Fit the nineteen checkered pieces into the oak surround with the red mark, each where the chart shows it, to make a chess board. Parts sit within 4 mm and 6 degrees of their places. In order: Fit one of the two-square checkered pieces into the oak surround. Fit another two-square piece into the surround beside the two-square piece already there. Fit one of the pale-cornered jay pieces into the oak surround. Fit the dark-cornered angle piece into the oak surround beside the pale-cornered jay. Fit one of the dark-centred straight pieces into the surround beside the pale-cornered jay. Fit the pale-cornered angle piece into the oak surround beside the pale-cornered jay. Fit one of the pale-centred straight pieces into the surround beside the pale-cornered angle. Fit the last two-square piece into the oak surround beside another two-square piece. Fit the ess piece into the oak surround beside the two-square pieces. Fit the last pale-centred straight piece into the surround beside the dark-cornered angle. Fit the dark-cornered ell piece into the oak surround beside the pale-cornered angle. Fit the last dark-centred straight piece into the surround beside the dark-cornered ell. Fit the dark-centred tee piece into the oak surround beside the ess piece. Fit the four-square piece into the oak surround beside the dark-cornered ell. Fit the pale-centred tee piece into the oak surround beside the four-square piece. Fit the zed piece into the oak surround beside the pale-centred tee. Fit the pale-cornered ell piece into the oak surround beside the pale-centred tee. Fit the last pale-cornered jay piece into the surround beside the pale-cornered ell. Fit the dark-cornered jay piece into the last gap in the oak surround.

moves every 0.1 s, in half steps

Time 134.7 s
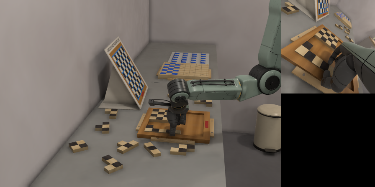C520 R534660574500600501516499599013t523534629i524577631m508554576r486552567e617598561

Rt500498500i499502500
Rt500496500i499505500m500499505r500498505
Ri499505500m500500507r500499506
Ri499504499m500500507r501499506
Rm500500507r501499506
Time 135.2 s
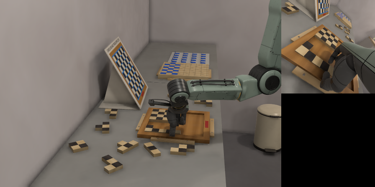C520 R534660574500600501516499599020t523529629i523583631m508553583r486551573e617598561

Rt499500500m500499506r500498505
Rm500499505r500498505
hold
R500498500
R500496500
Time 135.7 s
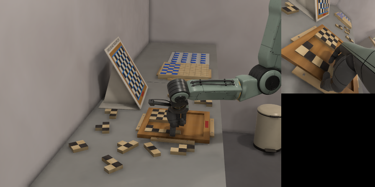C520 R534660574500600501516499599020t522529629i523583630m508552589r487548580e617598561

R501486503500498500500
R503476507500496500500
R509464527500492500500
R517460551500486500500
R525472579500476500500
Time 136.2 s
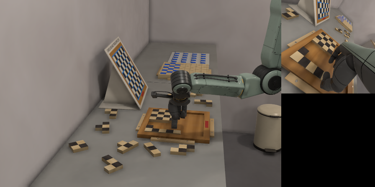C520 R536653580500600500510500600020t522529629i523583630m508552590r487548580e622599563

R532490597502468501500
R534498601502468501500
R532500597502470501500
R529500591504472501500
R528500585504472501500
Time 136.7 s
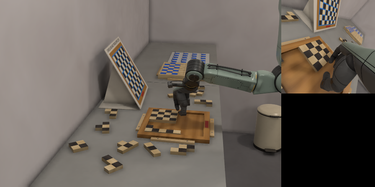C520 R544651607501600500481500598020t522529629i523583630m508552590r487548580e639599563

R526500581503474502500
R526500581503476502500
R524500580503476502500
R525502579503476502500
R525502579503476502500
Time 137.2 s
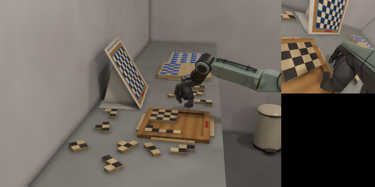C520 R550651627500600501459499591020t522529629i523583630m508552590r487548580e641598558

R524500580503474502500
R526500581503474499500
R526500584503476499500
R527500587502474501500
R529500591502472501500
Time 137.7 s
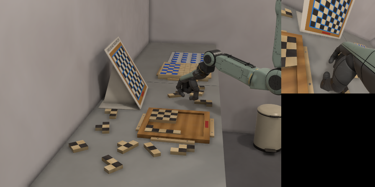C520 R558652652498600501436498577020t522529629i523583630m508552590r487548580e632599562

R531500595502470501500
R533500600503470499500
R533500607503468499500
R533500610500466500500
R533508603500468500500
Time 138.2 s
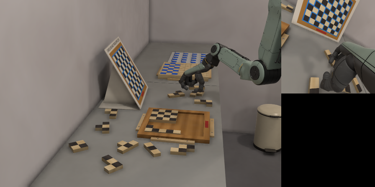C520 R567652680497600501416497554020t522529629i523583630m508552590r487548580e623597586

R529518588503472499500
R520522561503480499500
R512518536500488500500
R505512515
R502504504
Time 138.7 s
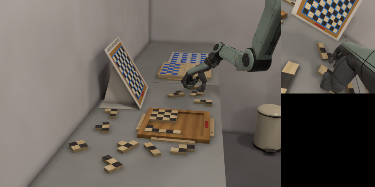C520 R571657696497600500408497539020t522529629i523583630m508552590r487548580e622590605

R501500498
hold
R500502500
R500510500
R500520500503500499500
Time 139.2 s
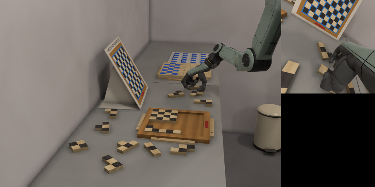C520 R572657695497600501408497539020t522529629i523583630m508552590r487548580e622591605

R500522500
R498520499t500502499i500498500
R500514500
R500508500t501506498i501495498m500500497r500501498
R500504500t501500500i500499500m500501500r500501500
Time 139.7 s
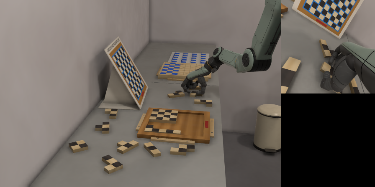C520 R572662696497600502408497539016t522532628i523581630m508552589r487548579e621590605

Rt500503499i500496499m500500499r500500499
Rt500498501i500501501m500500502r500499501
R500500500t500499501i500500501
Rt499502501i500497501r500500501
Rt500504500
Rt500505500i501495500
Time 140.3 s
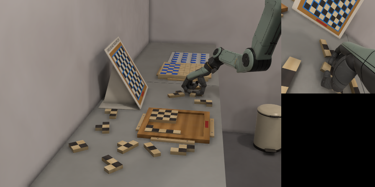C520 R571663695497600502408496539012t522534629i523577631m508552590r487548580e621590605

Rt500500499i500499500
Rt500505497i501494497m500500498r500500498
Rt501511495i502489494m500499496r500500496
Rt502515494i503486493
Rm500500496r500500496
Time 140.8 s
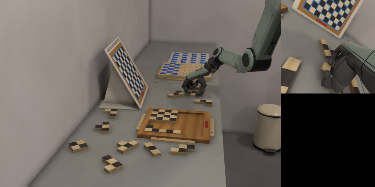C520 R571663696497600502408497539011t522534629i524577631m508551586r487548576e621590605

Rt501516494i502485493m500500496r500500497
R500498500m500500496r500500497
R500494500m500500496r500501497
R500490500
R500482500m500500496r500501497
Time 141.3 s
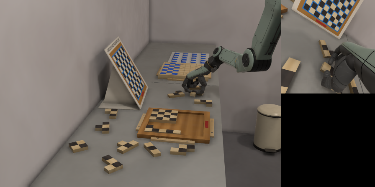C520 R571661696497600502408496539011t522534630i523577631m508552580r487549572e621591605

R500478500
R500480500t502516492m500501497r500501497
R500484500
R498490499
Rm500501499r500501499
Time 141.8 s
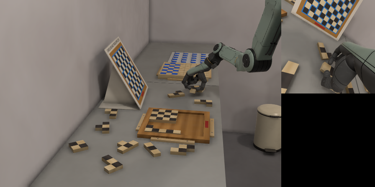C520 R571657695497600502408496539012t522534630i523576631m508553577r487551568e622591604

R500500500
hold
R499498497
R493488488500504500500
R484480473500512500500
R470476447500520500500
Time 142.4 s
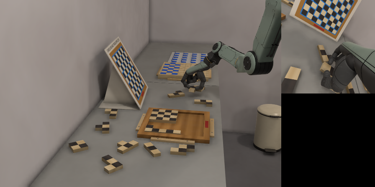C520 R569654691497600502411497545012t522534630i523577631m508554576r487551568e622592600

R455478423498528499500
R447488408499534497500
R445496405501536498500
R447500408500534500500
R452500416500530500500
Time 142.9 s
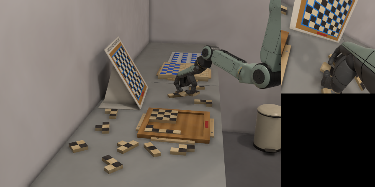C520 R556651669499600502427498569012t523534630i523576631m508554576r487551568e624598575

R453502422500530500500
R451502421499530502500
R453500419497530501500
R453500419498530499500
R453500419498530499500
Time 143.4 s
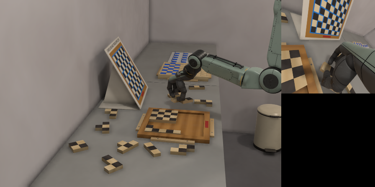C520 R542651644501600503453498588012t523534630i523576631m508554576r487551568e628599566

R454502420497532501500
R451500421497532501500
R451500418498532499500
R449500414498532499500
R444502406496534499500
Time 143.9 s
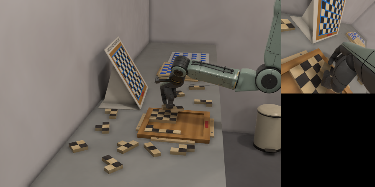C520 R529651621501600503482498598012t523534630i523576631m508554576r487551568e622599567

R440502401496538499500
R439500400497538498500
R444502406497536498500
R455510423496530499500
R469516449496520499500
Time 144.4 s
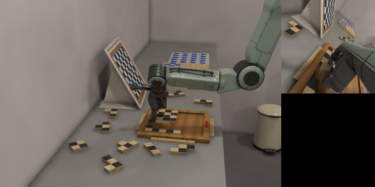C520 R515653596501600502514498599012t523534630i523576631m508554576r487551568e602595565

R484518473497510498500
R495516490497504498500
hold
R499502502497500501500
hold
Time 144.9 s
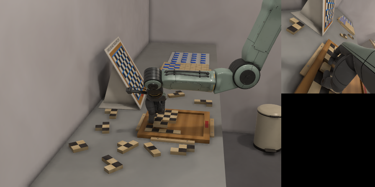C520 R513656594502600500518499598012t523534630i523576631m508554576r487551568e597594564

hold
R500502500
R500504500498498499500
R500504500
R500504500
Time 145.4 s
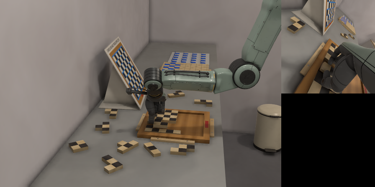C520 R513656594503600499517500599012t523534630i523576631m508554576r487551568e597594564

R500508500
R500510500
R500512500
R500514500
R498508499
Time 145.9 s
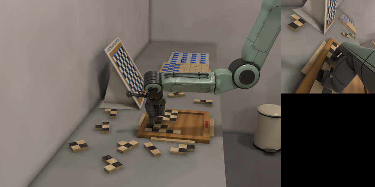C520 R513660594503600499517500599012t523534630i523576631m508554576r487551568e597594564

R495502497
R495500497
R497500498
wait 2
R497500498
R498500496t500512494i502489495
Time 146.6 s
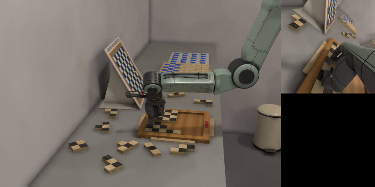C520 R513660594503600499517500599012t523534630i523577631m508554576r487551568e596593564

Rt500504498i501496498
Rt500499500i500501500
hold
Rt500498500i500501500
Rt500498500i500501500
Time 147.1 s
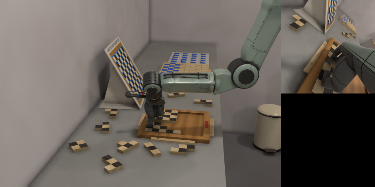C520 R512660593502600499517500599013t522534629i523578631m508554576r487551568e596593564

Rt500496500i499503500
Rt500496500i499505500m500499504r500499503
Rt500498500m500498508r500498507
Ri500502499m500498509r500497508
Rm500500508r500498508
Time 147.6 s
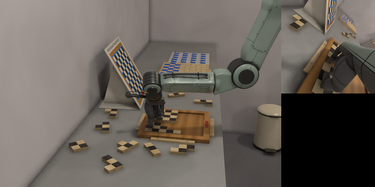C520 R513660593502600499517500599019t522530629i523583631m508551583r487549574e596593564

Rm500501506
Rr500500503
hold
R500496500
R501486503t500500499r500500501
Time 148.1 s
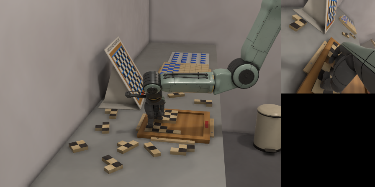C520 R513659593502600499517500599019t522529629i523583630m508552589r487548579e596593564

R505474508
R516466527
R527464551500498500500
R540476578500496500500
R553490599502496501500
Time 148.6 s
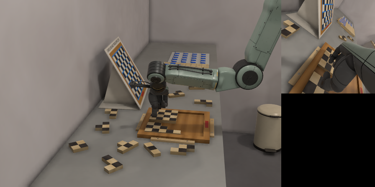C520 R518652604502600499515501599019t522530628i523583630m508552589r487548580e602595567

R558498609502496501500
R558500612502496501500
R558500612504496501500
R558500612504496501500
R558502612503494499500
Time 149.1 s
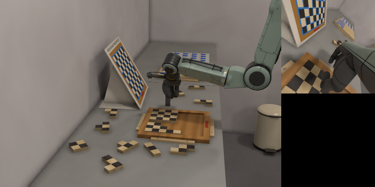C520 R534651635502600500511500599019t522530628i523583630m508552589r487548580e613598571

R558502612
R558500612504496501500
R558500612504496501500
R558500612503496502500
R557498614503496502500
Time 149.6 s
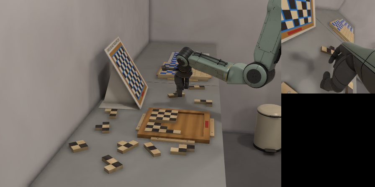C520 R550651666501600500506500600019t522530628i523583630m508552589r487548580e616597577

R559500615504496501500
R557500614504496501500
R558500612504496501500
R558500612504494501500
R557500614
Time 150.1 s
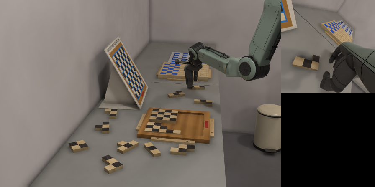C520 R566652697501600502501498600019t522530628i523583630m508552589r487548580e614594592

R557500614503496499500
R554508604503496499500
R546518590503496502500
R533522567
R520520539
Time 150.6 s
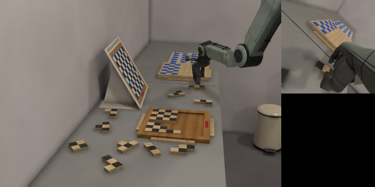C520 R579655723500600502498498600019t522530628i523583630m508552589r487548580e614586611

R508512517503500499500
R501504506
hold
hold
R498510499
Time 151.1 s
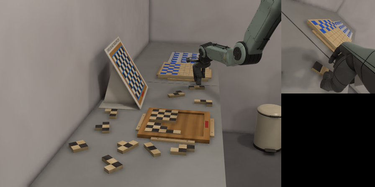C520 R581657725500600503497497600019t522530628i523583630m508552589r487548580e613585613

R499520502
R499524502
R500522500t500501500i500499500
R500516500
R500508500t501505499i501495499m500500498r500501497
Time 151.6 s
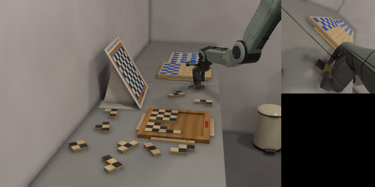C520 R580662725500600503497497600019t522530628i523583630m508552589r487548580e613584615

Rt500501500i500499500m500500501r500501500
R500502500t500504499i500496499m500500499r500500499
Rt500499501i500500501m500500501r500499502
Rt500502501i501496501
Rt499503501i500496501r500500501
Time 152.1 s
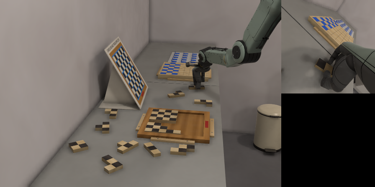C520 R580663725500600503498497600014t523533628i523579630m508552589r487548579e613584615

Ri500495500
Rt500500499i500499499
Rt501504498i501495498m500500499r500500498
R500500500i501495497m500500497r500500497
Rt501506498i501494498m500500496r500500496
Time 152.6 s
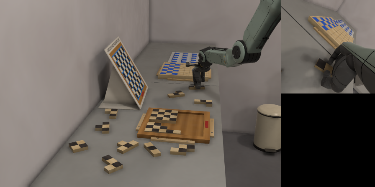C520 R580663725500600503498497600012t522534629i523577631m508553587r487548578e613584615

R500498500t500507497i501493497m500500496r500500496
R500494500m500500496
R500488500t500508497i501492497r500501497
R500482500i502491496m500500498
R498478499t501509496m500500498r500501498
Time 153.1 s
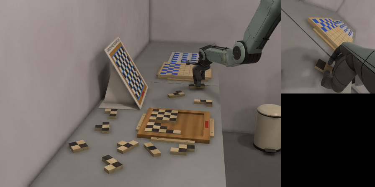C520 R580660725500600503498497600012t522534629i524576631m508553582r487549573e613585614

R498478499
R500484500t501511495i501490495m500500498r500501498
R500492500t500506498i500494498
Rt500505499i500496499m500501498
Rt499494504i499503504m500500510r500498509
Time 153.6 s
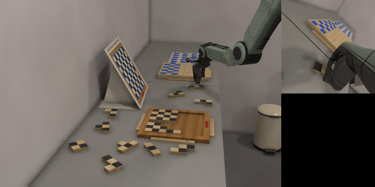C520 R580657725500600503498497600000t523546625i525565626m508553580r487550571e613585613

Rt499496504i499501505
Rt499500503i499499503
Rt500505501i501496501
R500498500t500499500i500505500
R500486500500496500500t500494500i499509500
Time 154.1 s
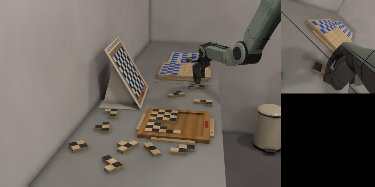C520 R580656725500600503497497600000t522543629i525568631m508553590r487548580e613585613

R501478503500490500500t500490501i498512500
R501486506500484500500t500490501i498511500
R500498507500480500500
R499514504500484500500t500496500
R501522503500490500500t500499499
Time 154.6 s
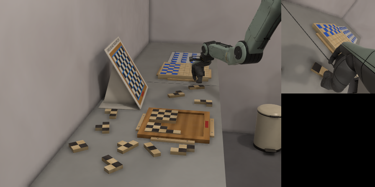C520 R580656727500600503483497598016t522532629i523581631m508553590r487548580e615585614

Rt500497499i500502499
R500502500i500502500
Rt500498500
hold
hold
R500510500
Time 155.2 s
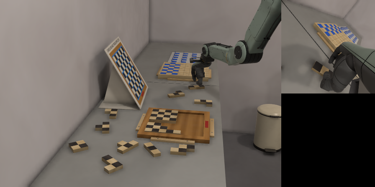C520 R580657727500600503482497598019t522530629i523583631m508553590r487548580e615585615

R499520497
R499522497
R500520500t500502500i500498500
R499514502i500498499m500500499r500500499
R500510500t501505499i501495498m500500497r500500497
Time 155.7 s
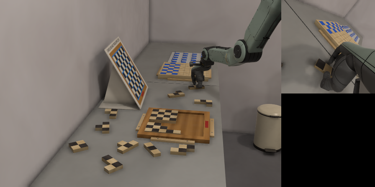C520 R580662727500600503482497598017t522531629i523582631m508553590r487548580e615584616

Rt500499500i500499500m499500500r501500500
Rt500502499i500497499m500500499r500500499
R500500500t500499501i500500501m500500502r500500502
Rt500503501i500496501m500500501
Rt500504501i500496501
Ri501495500
